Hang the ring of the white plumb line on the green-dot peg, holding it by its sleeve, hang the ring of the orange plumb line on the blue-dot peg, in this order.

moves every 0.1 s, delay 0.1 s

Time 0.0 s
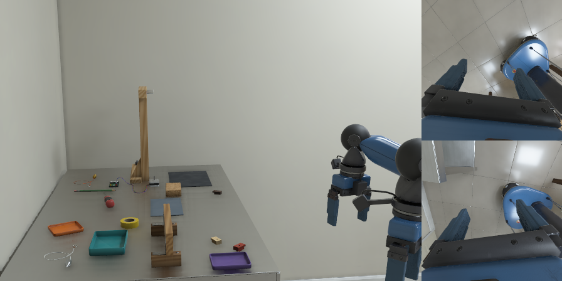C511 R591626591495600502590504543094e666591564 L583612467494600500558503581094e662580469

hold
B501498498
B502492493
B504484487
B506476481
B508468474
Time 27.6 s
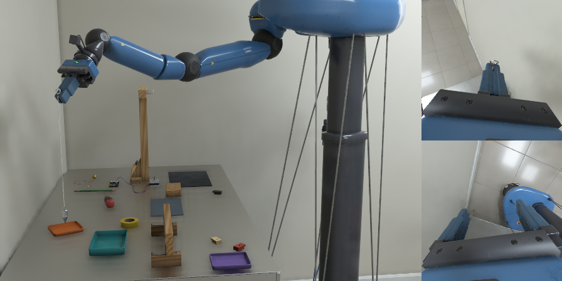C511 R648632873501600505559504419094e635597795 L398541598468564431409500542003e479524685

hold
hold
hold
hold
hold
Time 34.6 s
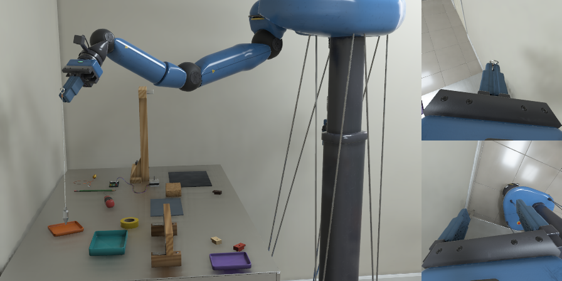C511 R648632873501600505559504419094e635597795 L400541605466564431410499544003e480533687

L507501529500503501500
L508501536500504501500
L510502543500505501500
L512501549500506501500
L513501554500506500500
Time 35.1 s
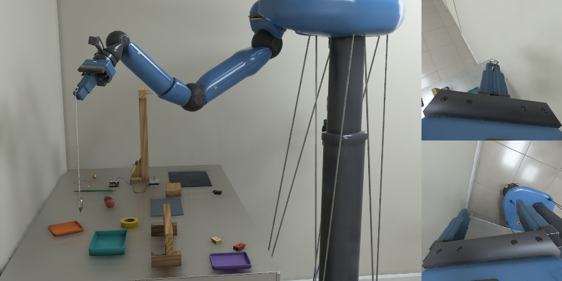C511 R648632873501600505559504419094e635597795 L405542625459563434414498552003e483551696

L513501555500506500500
L513502554500506501500
L513502554500507501500
L513502554500507501500
L513502554500506501500
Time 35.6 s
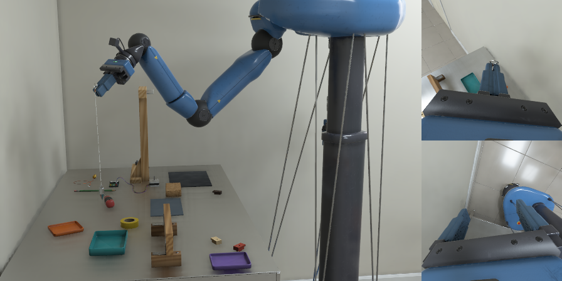C511 R648632873501600505559504419094e635597795 L412543656449562440422497562003e489567710

L513502555500506501500
L512502555500507501500
L512502555499506501500
L513502555499506501500
L513501555500506501500
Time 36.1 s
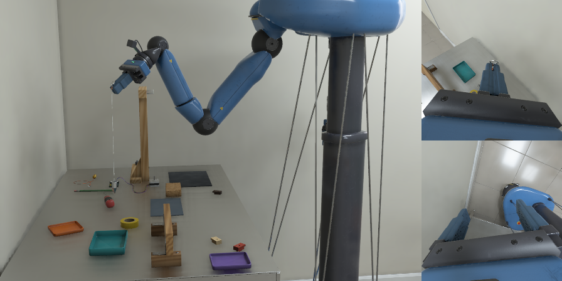C511 R649632873501600505559504419094e635597795 L420544686441559446430496571003e494577725

L512501554500507501500
L512502554499507502500
L512502555499506502500
L512501555499506502500
L512501555499506501500
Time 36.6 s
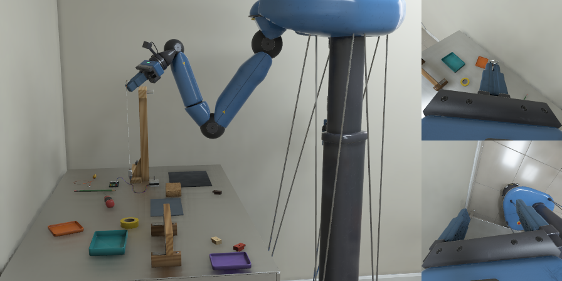C511 R649632873501600505559504419094e635597795 L427545716432556453440495580003e501583740

L512502555499506501500
L512502555499507502500
L513502554499507502500
L513501554499506502500
L512501554499506502500
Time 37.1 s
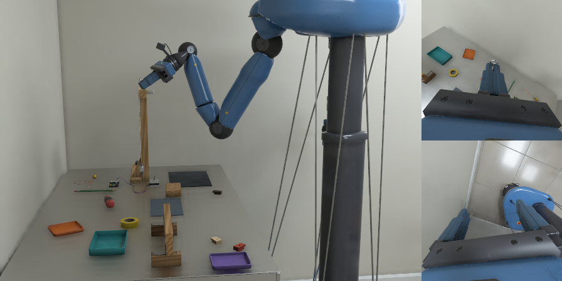C511 R648632873501600505559503419094e635597795 L435546747425553460450495587003e510586754

L512502554499506502500
L512502555499507502500
L512501555499507502500
L512501554499506502500
L512501554499506502500
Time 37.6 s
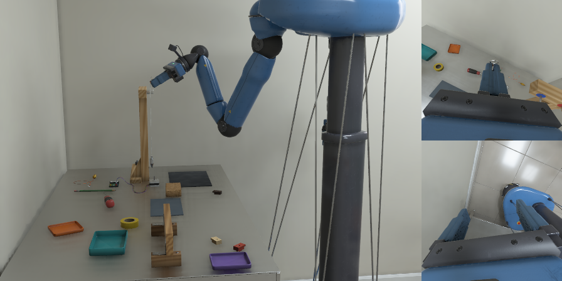C511 R648632873501600505559503419094e635597795 L442547777419549468461495592003e519587767

L512502553498506503500
L510503552498507503500
L509505550499507502500
L507508546499506502500
L505510544498506503500
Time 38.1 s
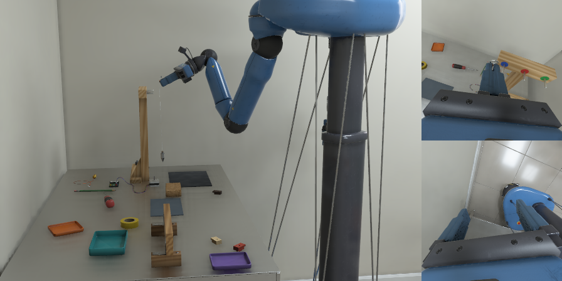C511 R649632874501600505559504419094e635597795 L448549806413544476472497596003e525585777

L503510543498507503500
L503510542499507503500
L502512538499506502500
L501512532499505502500
L499511525499504502500
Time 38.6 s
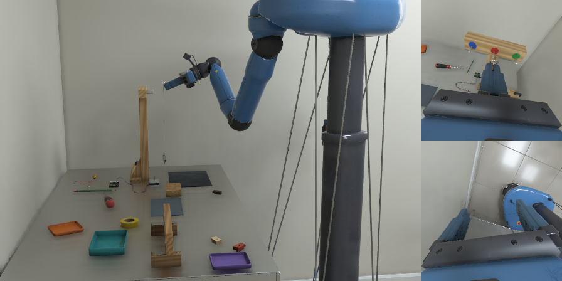C511 R649632874501600505559504419094e635597795 L450555829409539485483499598003e530583782

L498511519499504502500
L498510516499504501500
L498509515499503501500
L499505509
hold
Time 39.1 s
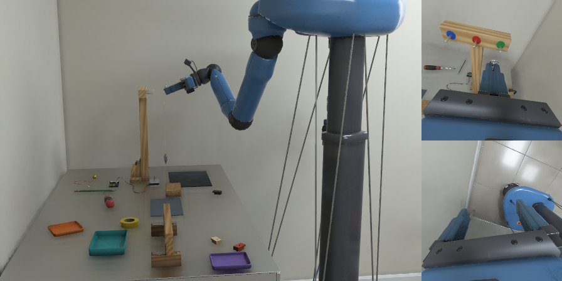C511 R649632873501600505559504419094e635597795 L449561839407536489489500599003e531583784

hold
hold
hold
hold
hold
